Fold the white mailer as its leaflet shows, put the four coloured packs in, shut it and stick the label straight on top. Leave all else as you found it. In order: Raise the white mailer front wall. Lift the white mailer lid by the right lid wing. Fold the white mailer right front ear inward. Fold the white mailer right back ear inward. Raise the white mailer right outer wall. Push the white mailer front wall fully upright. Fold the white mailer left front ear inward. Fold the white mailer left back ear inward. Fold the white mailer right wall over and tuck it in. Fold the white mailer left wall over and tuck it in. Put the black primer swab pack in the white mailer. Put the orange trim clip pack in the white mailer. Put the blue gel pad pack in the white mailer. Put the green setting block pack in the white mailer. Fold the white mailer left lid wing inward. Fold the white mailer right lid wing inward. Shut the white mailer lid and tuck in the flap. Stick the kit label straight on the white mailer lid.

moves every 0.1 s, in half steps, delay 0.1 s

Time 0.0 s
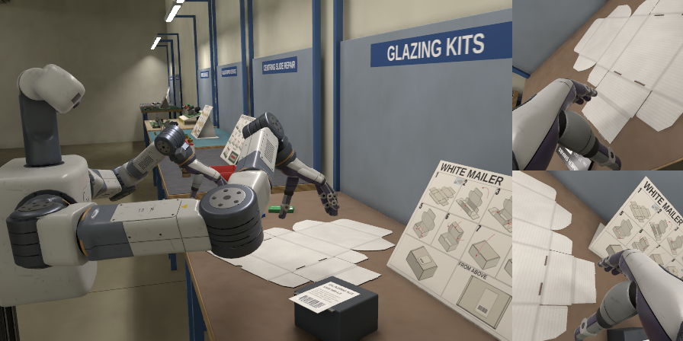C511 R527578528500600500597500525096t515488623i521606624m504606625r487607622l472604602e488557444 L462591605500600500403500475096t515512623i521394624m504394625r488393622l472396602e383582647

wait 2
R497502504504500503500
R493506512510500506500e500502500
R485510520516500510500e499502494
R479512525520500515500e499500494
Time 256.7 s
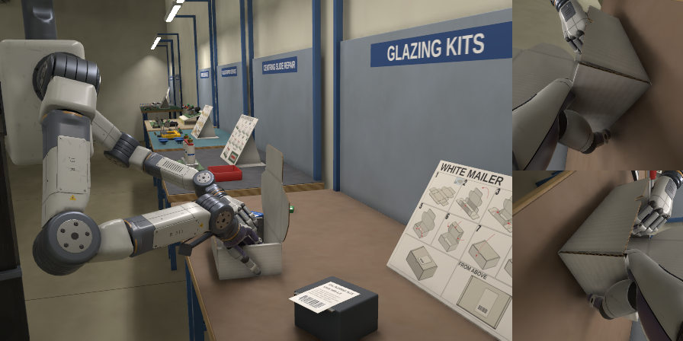C511 R496615535560580503483509598005t515537623i520556624m504556624r487555622l473556609e415569455 L489615592559580489479528594025t515474624i521434626m504434625r487433622l472431609e388555652

L497508504e484512499
L505496502511502490500
L513494500523502493500
L514496498530502499500
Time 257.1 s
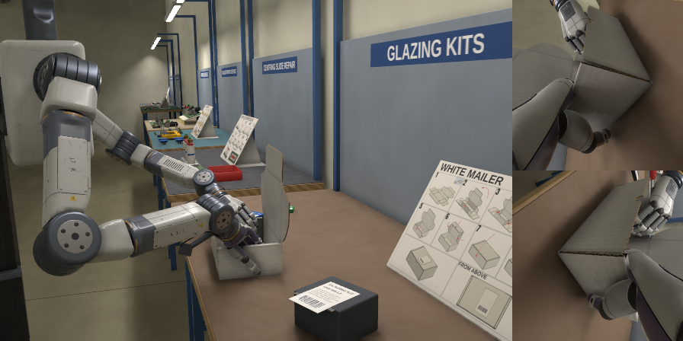C511 R496615535560580503483509598005t515536623i520556624m504556624r487555622l473556609e415569455 L489614593558581492479525595024t515473624i521434626m504434625r487433622l472431609e390552654

L514498496532502502500
L511500499526500503500e552436502
L506500504514500502500e526468499
L504502503504500500500
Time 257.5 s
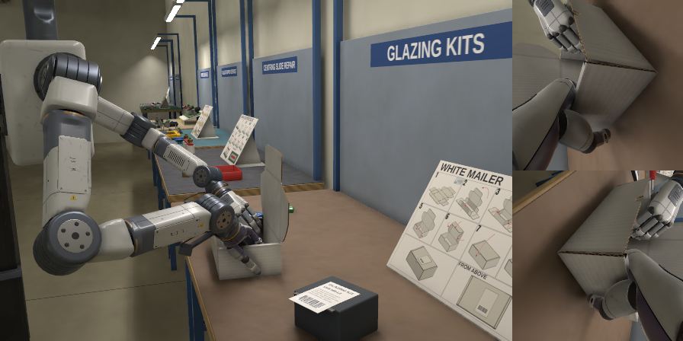C511 R496615535560580503483508598005t515537623i520556624m504556624r487555622l473556609e415569455 L492613593557581508480504598024t515473624i521434626m504434625r487433622l472431609e402538656

hold
hold
hold
R504506498t502525488i500488495m500495497r501496499 L486470498
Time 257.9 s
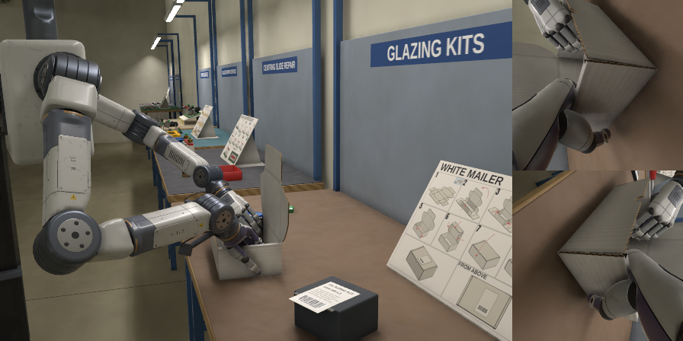C511 R496615535560580503483509598005t515536623i520556624m504556624r487555622l473556609e415569455 L492613593558581510480502598024t515473624i521434626m504434625r487433622l472431609e403537656

R504502498t502524489r501497499 L469436495t500504500i500496500m500496500r500496500l500497500
Rt500508497i500496498m500498499r500499500 L456412501
R501496497t500498500i500501500m500501500r500501500l500501500 L445412510t500505500i500495500m500495500r500495500l500495500
R489464496504502500500t499496500i500503500m500504500r500504500l500504500 L438430538m500496500
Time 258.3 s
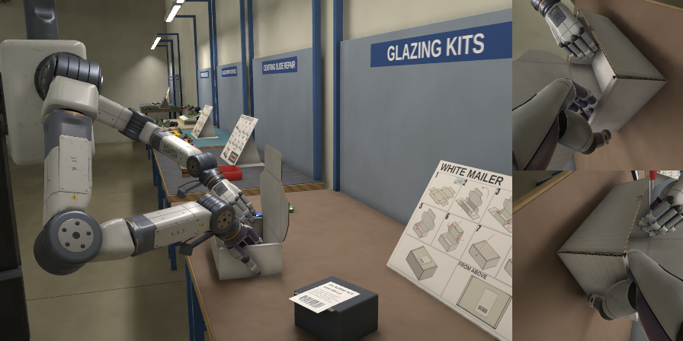C511 R496615535559580503483509598005t516537623i521556624m504556624r488555622l473556609e415569455 L486602593558581510480502598030t515476624i521431626m504431625r487430622l472429609e397535662

R480430494512504501500t500495500i500505500m500506500r500505500l500506500 L431454566t500504500i500496500m500495500r500495500l500495500
R470410488515508504500t499491501i500510501m500510501r500514499l500513500 L429472584t500504500i500496500
R471412481515514508500i500508501r500510499e471484476 L430484591t500505500i500495500m500496500r500496500l500496500
R483432473515522513500t500491501i500510501m500510501r500512499l500512500 L434488595497496504500t500504500m500497500r500497500l500497500
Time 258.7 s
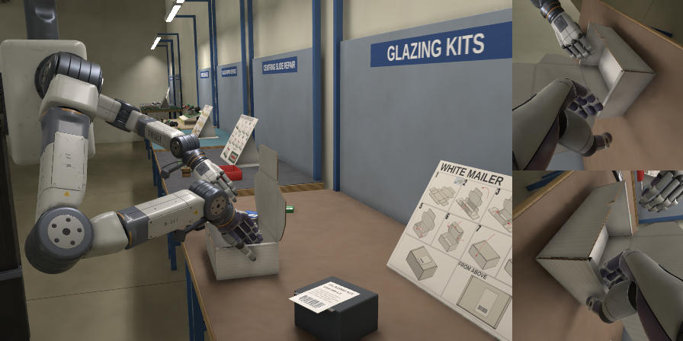C511 R492603533558581507486502599017t515530623i521562624m504563624r487562622l473563609e412565450 L472590605558581510480502598039t515480624i521426626m504426625r487425622l473423610e382526675

R494456468515526517500t500495500i500505500m500505500r500505500l499506500 L441494594495490509500t500505500i500496500m500496500r500496500l500496500e423450534
R501476464513530518500t500494500i500507500m500507500r500506500l499507500 L455500583491482518500i500497500m500496500r500496500l500496500e441464521
R505486464511530519500t500496500l500504500 L470508567489474523500t500505500i500496500m500495500r500495500l500495500e461478512
R507490463511530519500t500494500i500506500m500506500r500505500l500505500 L481512553487472524500i500496500
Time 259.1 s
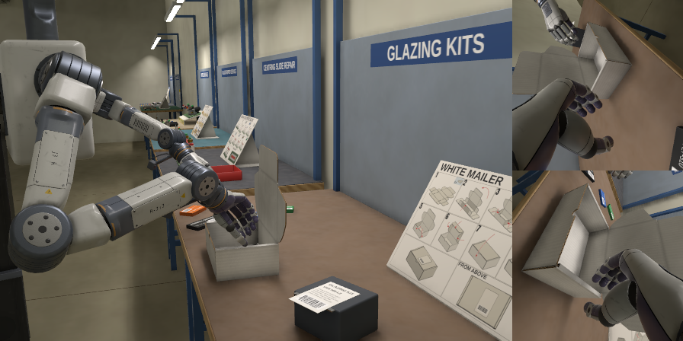C511 R489592527550586506504490599035t515522624i521571625m504572625r487573621l472575609e405564448 L460588624552585511473504596049t515485624i521421626m504421626r487421622l473419610e366517682

R505490464510530517500t500495500i500505500m500505500r500505500l500504500 L489512543487472524500t500505500i500495500m500496500r500496500l500496500
R505490464509530518500t500494500i500505500m500505500r500505500l500505500 L497512535487472524500i500496500m500496500r500496500l500497500
R505490464509532520500t500495500i500505500m500505500r500505500l500505500 L499514531487472524500t500505500i500495500m500495500r500495500l500496500
R507490463510530517500t501495500i500505500m500504500r500504500l500504500 L499514531487472524500t500504500m500496500l500498500
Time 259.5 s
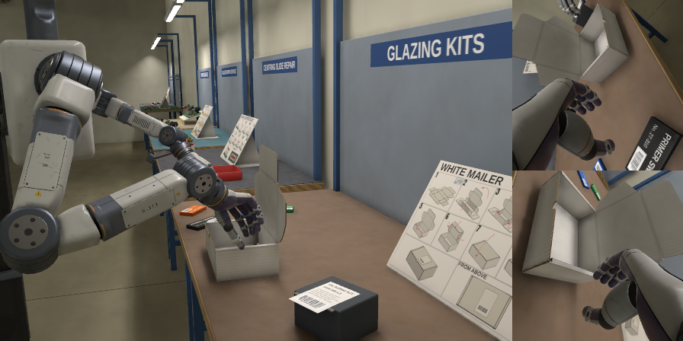C511 R490590519539592503528485595048t514516624i521578625m504579625r487579621l473581609e401565450 L456591634534593511453507588059t515490625i521416626m504416626r487416622l472413610e363515683

R507490463510530517500t501495500i500505500m500505500r500505500l500504500 L498514529487472524500t500505500i500495500m500495500r500495500l500496499
R504490463511530519500t500495500i500504500m500504500r500504500l500502500e489510514 L500514529486472522500t500504500
R504490463511530519500t500495500i500505500m500505500r500505500l500504500e492510515 L500514529486472522500t500505500i500495500m500495500r500495500l500495498
R504490463510530517500t500496500i500504500m500504500r500504500l500504499 L499514531487472524500t500504500
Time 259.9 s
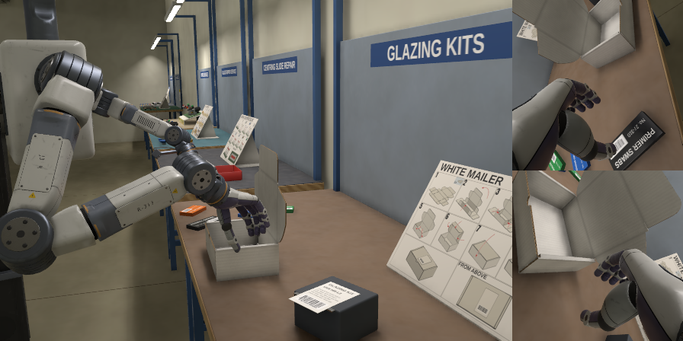C511 R491587511527596504551483584060t515509624i521584625m504584625r487585621l473587609e398567452 L455594640515599507435505575070t515495625i521411626m504411626r487410622l473409609e364515683

R506490462509530518500t500495500i500505500m500505500r500505500l500502500 L499514531489474523500
R506490462509530518500t500496500i500504500m500504500r500504500l500503499 L500508518493484514500
R507490463510528517500
R502494477507518510500 L500500500
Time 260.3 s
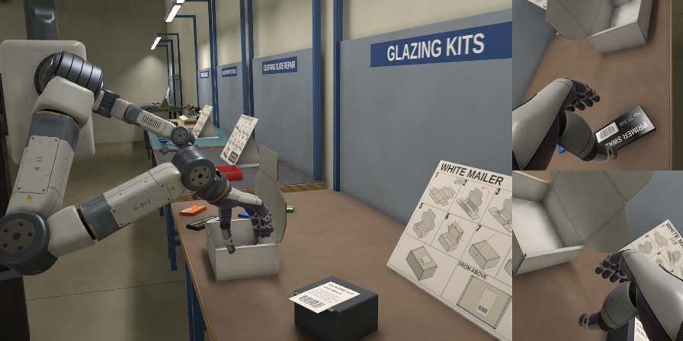C511 R491585503515599507570485570071t515504624i521590625m504590625r487590622l473589609e397568454 L454597646499600500422500563077t515499625i521407626m504407626r487407622l473408608e365515683

R500498491502506504500
hold
hold
hold
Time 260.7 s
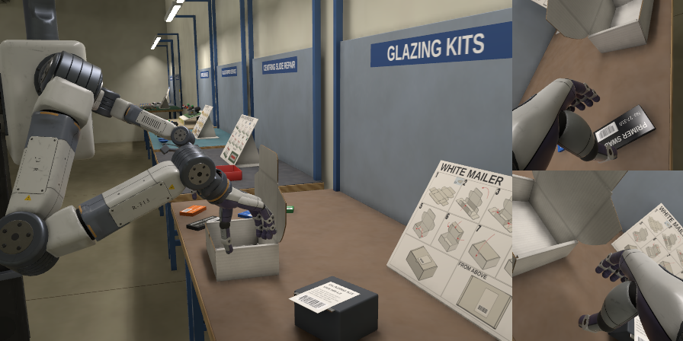C511 R492585500511599509576486563073t515503624i521591625m504591625r487591622l472593608e397568454 L454597646499600500422500563077t515499625i521407626m504407626r487407622l473408608e365515683

hold
hold
L497498499
hold
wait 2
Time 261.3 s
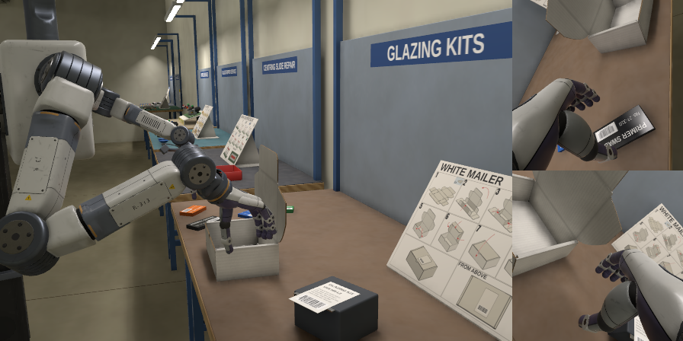C511 R492585500511599509576486564073t515503624i521591625m504591625r487591622l472593608e397568454 L454596645499600500422500563077t515499625i521407626m504407626r487407622l473408608e365515683

L501530502
L502560504500498500500e518524491
L501574502
L503572501t500501500i500499500m500499500r500499500l499497499
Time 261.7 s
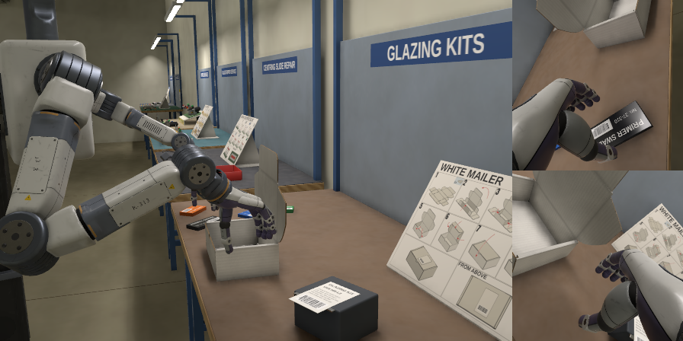C511 R492584500511599509576486564073t515503624i521591625m504591625r487591622l472593608e397568454 L454604646499600500422500562077t515499625i521407626m504407626r487407622l473408608e367518682

L500562500
R500500500 L498546501
L500526500
hold
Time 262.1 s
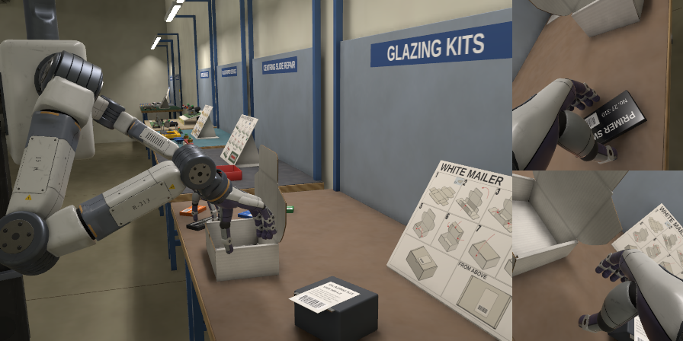C511 R492585500511599509576486564073t515503624i521591625m504591625r487591622l472593608e397568454 L454616646499600500422500562079t515500625i521407626m504407625r487406622l472405607e369525679

hold
Lt500495500i500504500m500506500r500505500l500505502
Lt500489500i500510500m500512500r500511500l500511502
Lt500489500i500510500m500512500r500511500l500511502
Lt500489500i500510500m500512500r500511500l500512500
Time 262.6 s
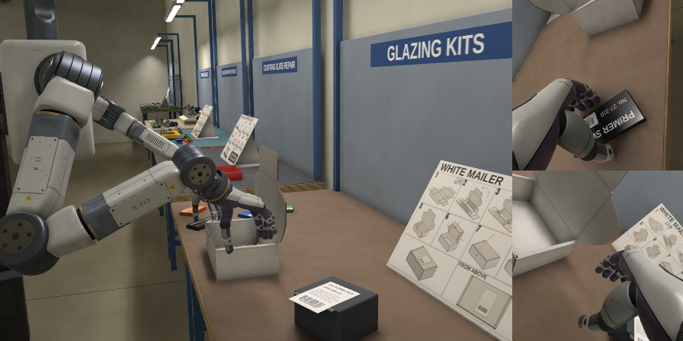C511 R492585500511599509576486564073t515503624i521591625m504591625r487591622l472593608e397568454 L454617646499600500421500562070t515496625i521411626m504412626r487411622l472410609e370526679

Lt500490500i500510500m500512500r500512500l500511500
Lt500490500i500511500m500505500r500511500l500509500
Lt500498499i500500499m500500499r500501500l500502500
Lt500490499i500500499m500500499r501502499
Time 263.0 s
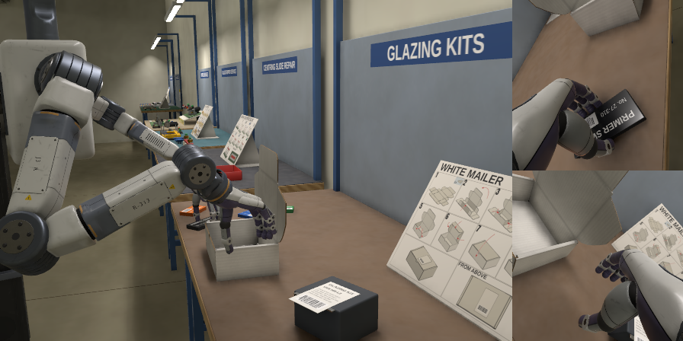C511 R492585500511599509576486564073t515503624i521591625m504591625r487591622l472593608e397568454 L454616646499600500421500562051t515489625i521423626m504423626r487424622l472425609e370526679

Lt500483498i500504499m500503499
Lt500483498i499507499m500505499r501502499l500499500
Lt500482498i499510499m500508499l500502500
hold
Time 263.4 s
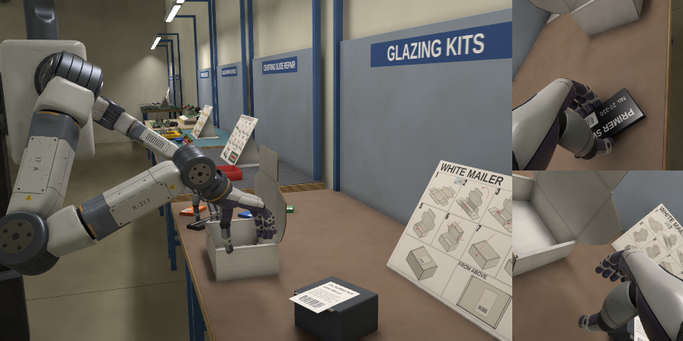C511 R492585500511599509576486564073t515503624i521591625m504591625r487591622l472593608e397568454 L454617646499600500421500562050t516486624i521421625m504422625r488422622l473424609e370526679

Lt499482497i500510499r500502500
Ll500501500
hold
L500494500
L500466500
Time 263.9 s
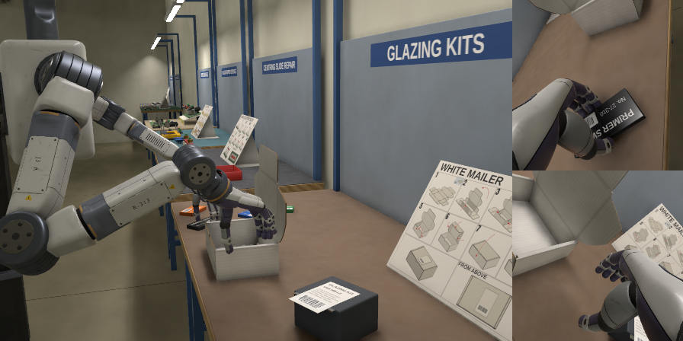C511 R492585500511599509576486564073t515503624i521591625m504591625r487591622l472593608e397568454 L454617646499600500421500562050t515487624i521422625m504422626r488422622l473426609e370526679

L500434496500498500500e492458515
L506414475499494498500e492444517
L512414450499490498500
L521432422499482498500
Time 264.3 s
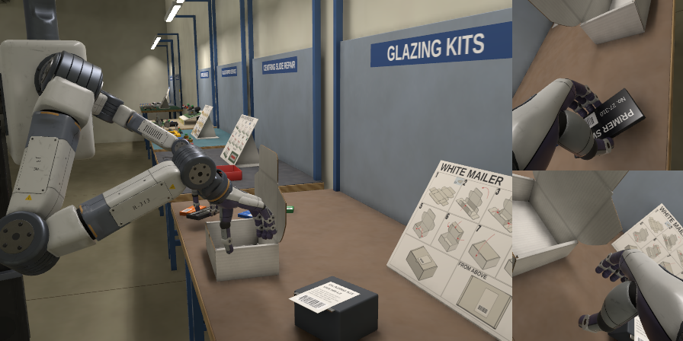C511 R492585500511599509576486564073t515503624i521591625m504591625r487591622l472593608e397568454 L455605644500600500420500560050t515487624i521422625m504422626r487422622l473426609e368518682

L525456402499478498500
L527472394496476497500
L529476393496476497500
L528478391498474496500
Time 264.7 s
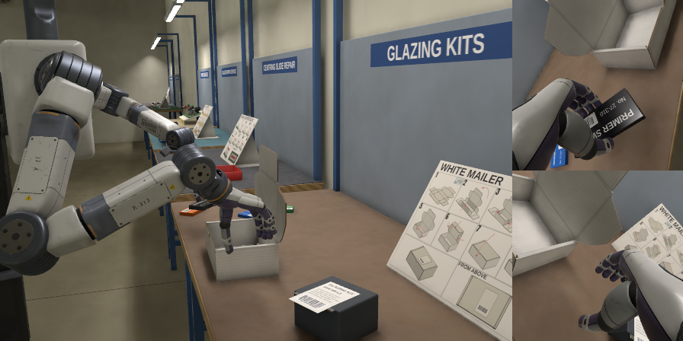C511 R492585500511599509576486564073t515503624i521591625m504591625r487591622l472593608e397568454 L460594625502600499413502548050t515487624i521422625m504422626r487422622l473426609e374515681

L529482393500474496500
L531486392497474495500
L532490390497474495500e574556441
L532496390498474496500e578552430
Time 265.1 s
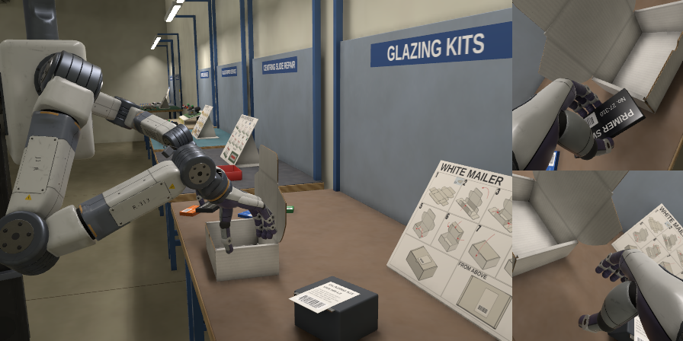C511 R492585500511599509576486564073t515503624i521591625m504591625r487591622l472593608e397568454 L466590602505600499405505531050t515487624i521422625m504422626r487422622l473426609e387527672

L534500389500476496500e579552419
L531504392500476496500e574548409
L533506392498476496500e570546400
L535512395499476498500e562540393
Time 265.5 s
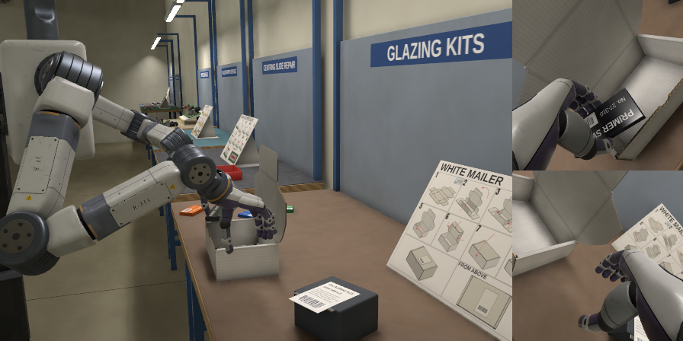C511 R492585500511599508576486564073t515503624i521591625m504591625r487591622l472593608e398568454 L473590579508600499401508513050t515487624i521422625m504422626r487422622l473426609e403538655

L534526404500478500500e551538392
L533558438500484504500e529534416
L530588475499488512500e510530442
L523594498499492512500e501526460
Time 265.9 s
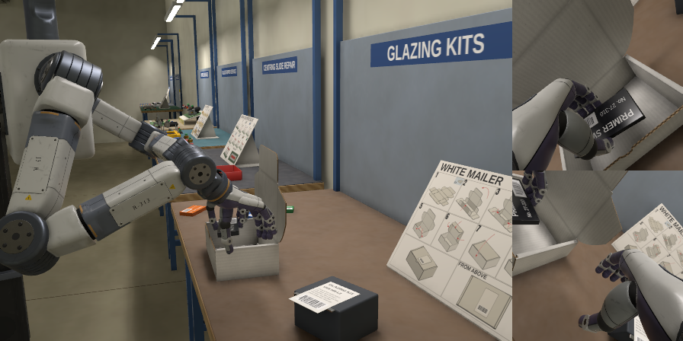C511 R492585500511599509576486564073t515503624i521591625m504591625r487591622l472593608e397568454 L480596560507600500400507498050t515487624i521422625m504422626r487422622l473426609e413546634

L516580506500498509500
L509560505500500504500
L504538503
L500520500
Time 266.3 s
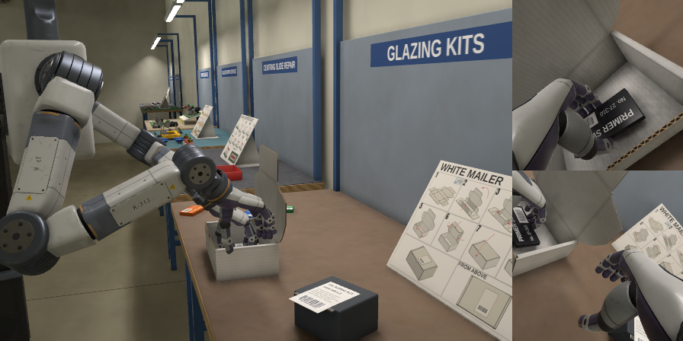C511 R492585500511599509576486564073t515503624i521591625m504591625r487591622l472593608e397568454 L484613560500600500400500494050t515487624i521422625m504422626r487422622l473426609e413551627

hold
hold
L498500501
Lt499486498i500507499m501506498r500502500
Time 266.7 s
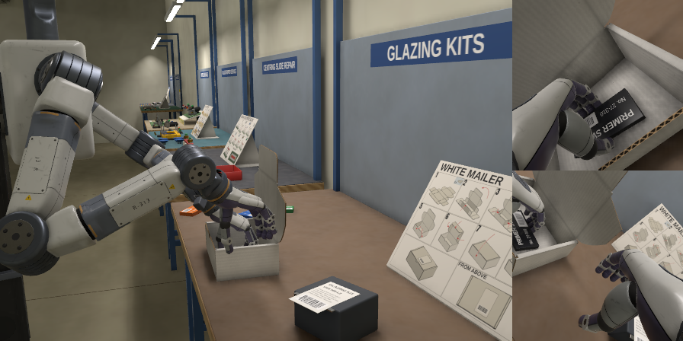C511 R492585500511599509576486564073t515503624i521591625m504591625r487591622l472593608e397568454 L484616559500600499400500494050t515487624i521422625m504422626r487422622l473426609e412552627

Lt500495500i500502500m500502500r500501500
Lt500501500i500499500m500499500r500499500l500499500
Lt500503500i500497500m500497500r500496500l500496500
Lt500504500i500495500m500495500r500494500l500494500
Lt500508500i500491500m500490500r500490500l500485500
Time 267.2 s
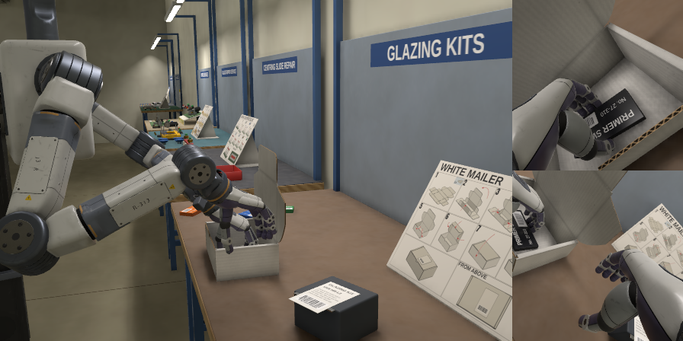C511 R492585500511599509576486564073t515503624i521591625m504591625r487591622l472593608e397568454 L483616559500600500400500494055t515490624i521420625m504420626r487420622l473424609e412552627

Lt500505500i500493500m500492500
Ll500492499
L500496500r500499500
L497466499t500499500
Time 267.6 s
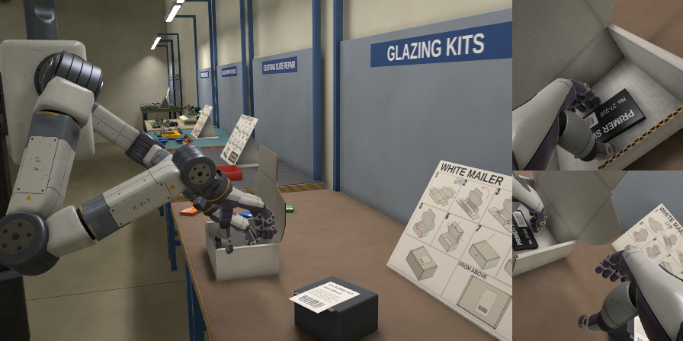C511 R492585500511599509576486564073t515503624i521591625m504591625r487591622l472593608e397568454 L483616559500600500400500494068t515495624i521412625m504412626r487411622l473411609e412552627

L493432499500502496500e508476523
L483406501499504489500m500501500e508470536
L471404509500506487500e500470547
L463420539501508488500
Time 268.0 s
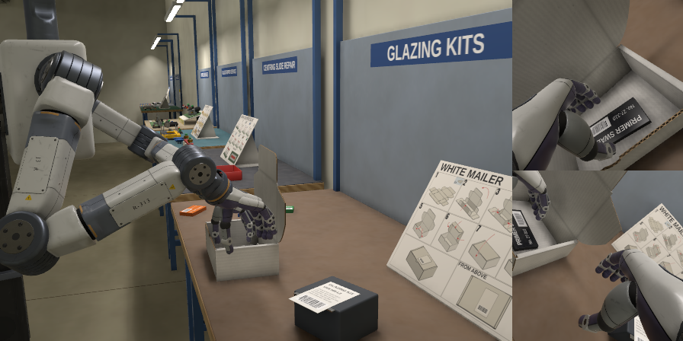C511 R492585500511599509576486564073t515503624i521591625m504591625r487591622l472593608e397568454 L481601559505600499400505496067t515494624i521412625m504412626r487411622l473412610e413548631

L462448573502510495500
L463478599502510499500e447472598
L465498607501510502500t500503500i500497500m500497500r500498500l499495498e435472597
L465506609500510504500e427468594
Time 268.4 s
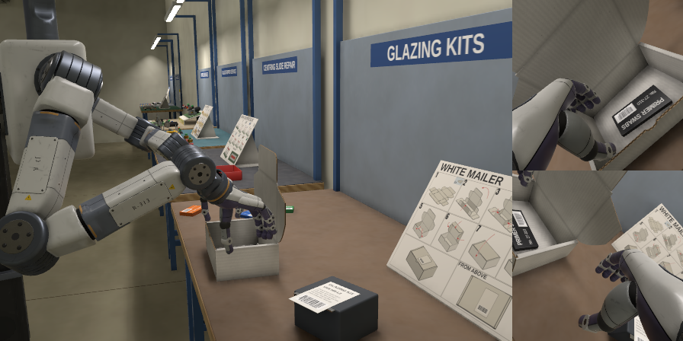C511 R492585500511599509576486564073t515503624i521591625m504591625r487591622l472593608e397568454 L473591576510600500401510503067t515494624i521412625m504412626r487411622l473412610e407542648

L465504609500512504500i500498500e423464585
L465506609500512504500e420460578
L465506609501510502500e418458570
L465506609501510502500
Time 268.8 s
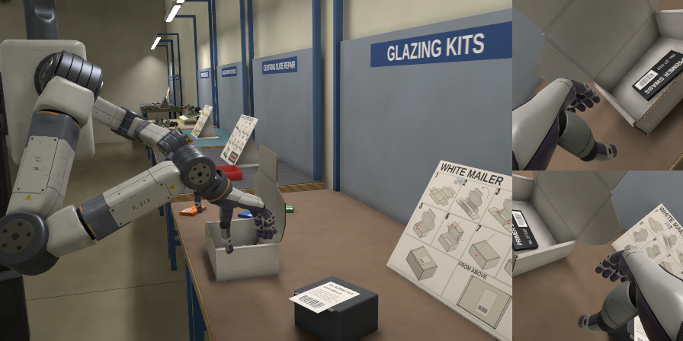C511 R492585500511599509576486564073t515503624i521591625m504591625r487591622l472593608e397568454 L466592599507600499401507511072t515497624i521410625m504410626r487410622l473411609e390535667

L465506609500510504500
L467504608500510504500
L468504610501510502500e427446537
L467506608501512502500
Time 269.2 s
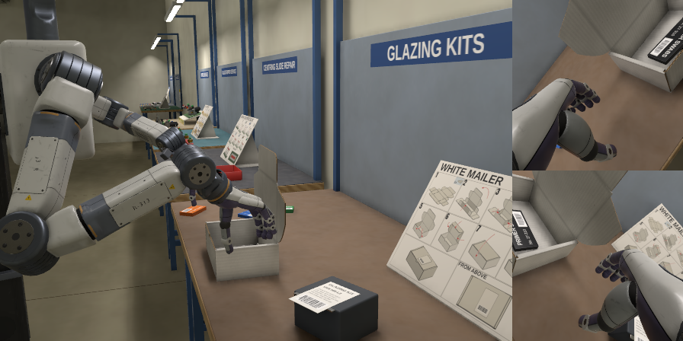C511 R492585500511599509576486564073t515503624i521591625m504591625r487591622l472593608e397568454 L459593622505600499402505519072t515497624i521410625m504409626r487410622l473411609e373526678

L466506611499512503500t500503500i500497500m500497500r500497500l499494498
L465506609500510504500
L465504609502510504500t500502500i500498500
L466504611501510502500
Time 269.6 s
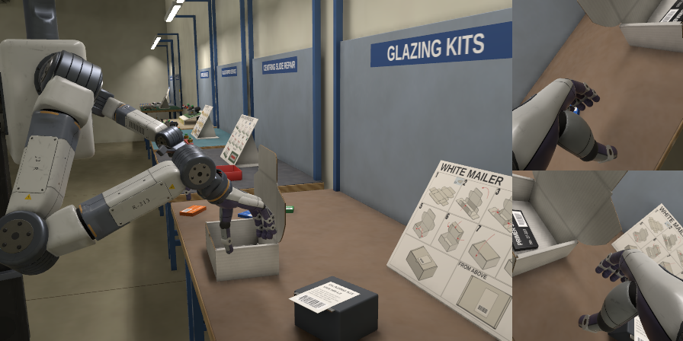C511 R492585500511599509576486564073t515503624i521591625m504591625r487591622l472593608e397568454 L452595645503600499404503527077t515499624i521407625m504407626r487407622l472406608e360514684

L466504611501510502500
L466506607500510504500
L465506607500512504500t500502500i500498500m500499500r500498500l500499499
L465506607501512502500
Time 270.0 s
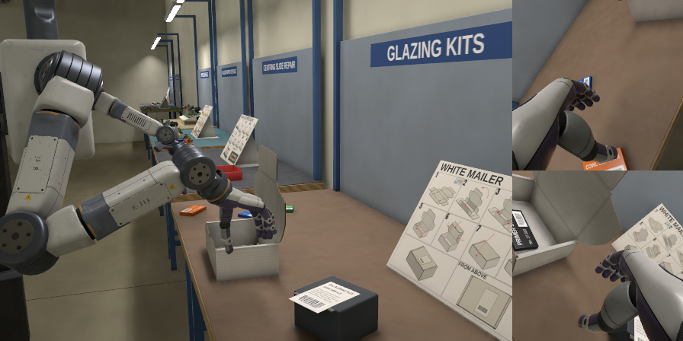C511 R492585500511599509576486564073t515503624i521591625m504591625r487591622l472593608e397568454 L444596669501600499406501533078t515499624i521407625m504407626r487407622l472405607e351509685

L466504602501512502500t500501500i500499500
L481502562
hold
hold
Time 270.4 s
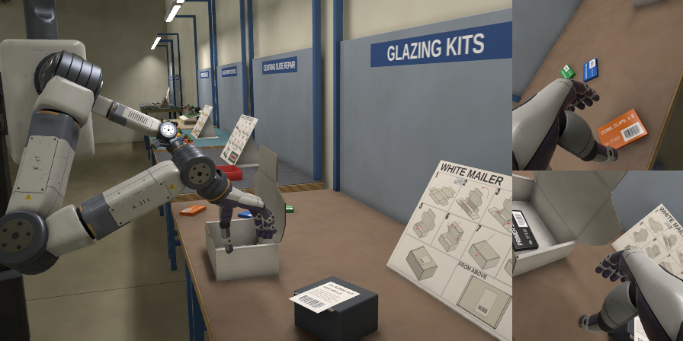C511 R492584500511599509576486564073t515503624i521591625m504591625r487591622l472593608e397568454 L439596686500600499408500539080t515501624i521406625m504406626r487405622l473408608e346512684

hold
L500530500e511508499
L501562502500502500500e525524497
L501576502
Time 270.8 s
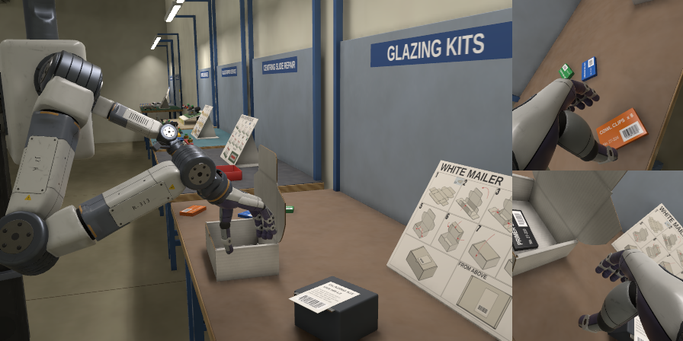C511 R492585500511599509576486564073t515503624i521591625m504591625r487591622l472593608e397568454 L439600686500600499408500540080t515501624i521406625m504406626r487405622l473408608e347512684

L501572502m500499500
L500560500
L499546498
L500524500
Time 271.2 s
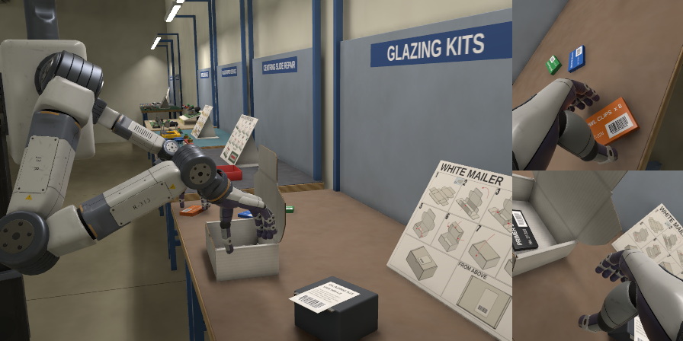C511 R492585500511599509576486564073t515503624i521591625m504591625r487591622l472593608e397568454 L439614686500600499408500540081t515501624i521406625m504405626r487405622l473408608e352520683

L500508500
hold
Lt500494500i500506500m500505500r500505500l500506501
L500500500t500488500i500512500m500511500r500511500l500513501
Li500512500m500511500r500511500
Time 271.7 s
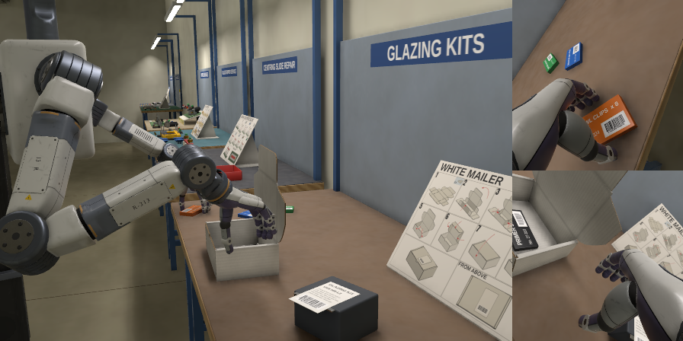C511 R492585500511599509576486564073t515503624i521591625m504591625r487591622l472593608e397568454 L439617686500600499408500540079t515500624i521407625m504406626r487406622l473409609e353522682

Lt500489500i500511500m500512500r500511500l499507499
Lt500490500i500512500m500512500r500512500
Lt500490500i500507500m500511500r500511500l499504500
Lt500497500i500501500m500499500r500501499l500501500
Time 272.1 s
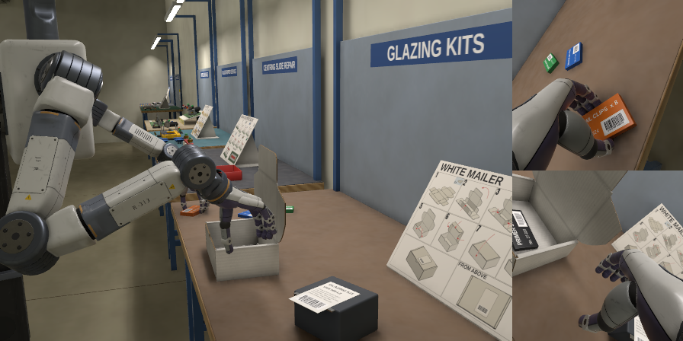C511 R492585500511599509576486564073t515503624i521591625m504591625r487591622l472593608e397568454 L439617686500600499408500540053t515488625i521421626m504420626r487420622l473421609e353522682

Lt500489499i500502499m500498499r500501499
Lt501481498i500505499m500500499r500502499
Li500507499m500503499r500501500
Lt500481497i499511499m500507499r501502500l500503500
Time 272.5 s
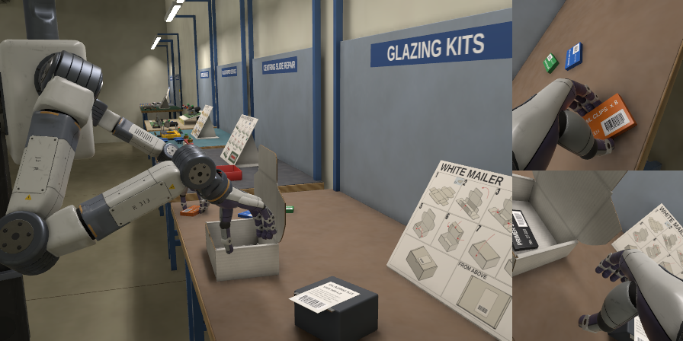C511 R492585500511599509576486564073t515503624i521591625m504591625r487591622l472593608e397568454 L439617686500600499408500540052t515487625i521421625m504420626r487421622l473423609e353522682

Li499512499
hold
hold
L500464500i500511498
L502430495e479452512
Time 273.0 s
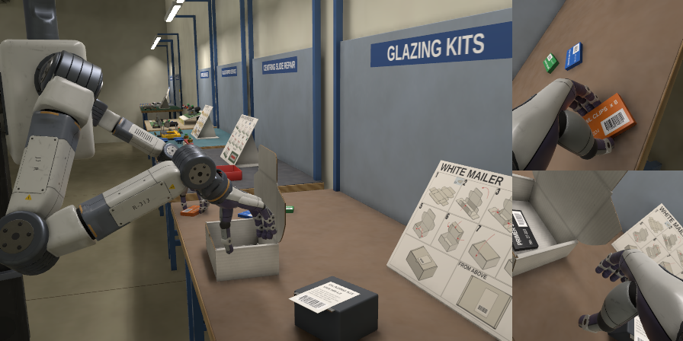C511 R492585500511599509576486564073t515503624i521591625m504591625r487591622l472593608e397568454 L439616686500600499408500540051t516487625i521421626m504421626r488421622l473425609e353522682

L508412474500498500500
L516420444500496500500
L525444417499492498500
L534468400499490498500
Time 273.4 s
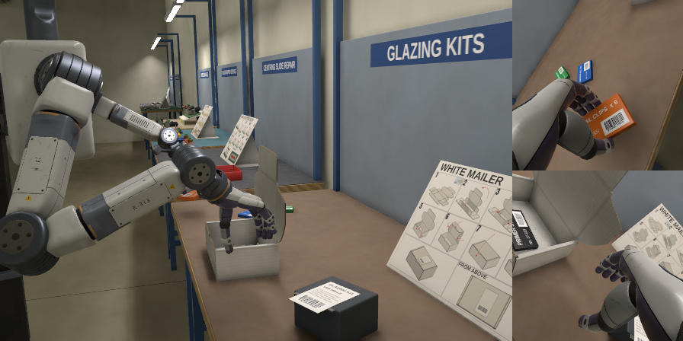C511 R492585500511599509576486564073t515503624i521591625m504591625r487591622l472593608e398568454 L442599678500600500408500538051t515487625i521422625m504421626r488421622l473425609e349512684

L536482394499490498500e535472503
L535486393498490496500e545480501
L533488392496490497500
L534486389497488499500
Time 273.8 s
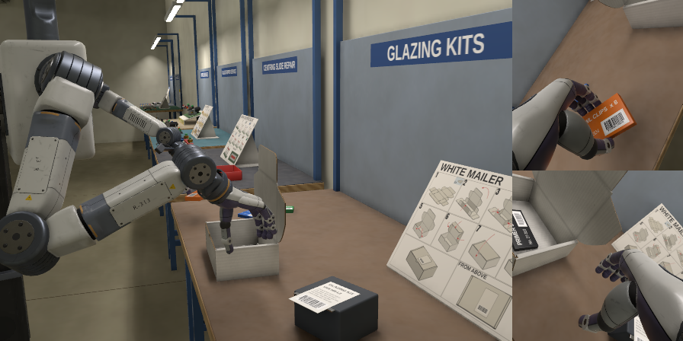C511 R492585500511599509576486564073t515503624i521591625m504591625r487591622l472593608e398568454 L449595656502600499405502532051t515487625i521422625m504421626r488421622l473425609e355507685

L535486391499488498500t499482497m501505499
L535486393500488496500
L535486393500488496500
L535486393498488496500e568544475
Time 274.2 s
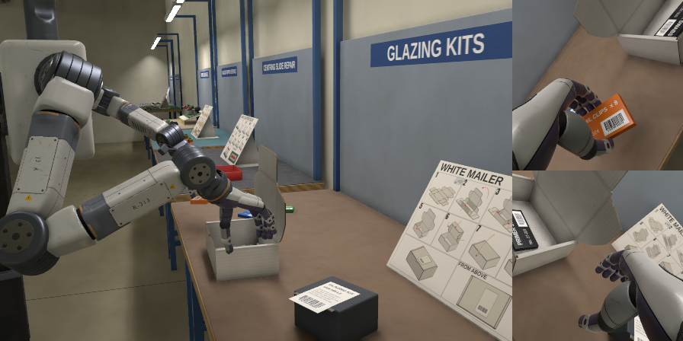C511 R492585500511599509576486564073t515503624i521591625m504591625r487591622l472593608e397568454 L456592633504600499403504523051t515487624i521422625m504421626r488421622l473425609e365514683

L535488393498488496500e576542469
L536490390499488498500e583542461
L534494389499490498500e586542453
L534494389501490497500
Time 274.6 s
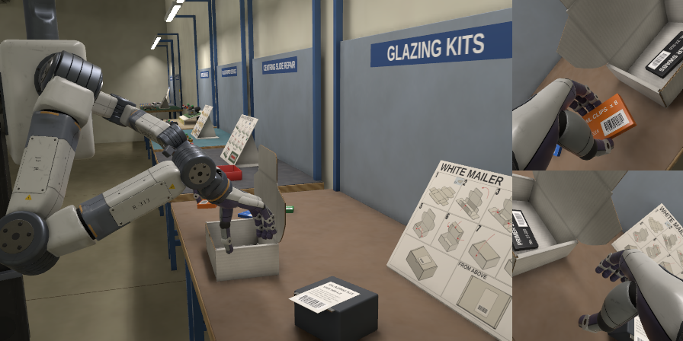C511 R492585500511599509576486564073t515503624i521591625m504591625r487591622l472593608e397568454 L463590610506600499401506515051t514487624i521422625m504421626r488421622l473425609e380523677

L533498392501490497500
L535500391498490496500e582542426
L534502389498488496500e581538418
L533502392501488497500e576534409
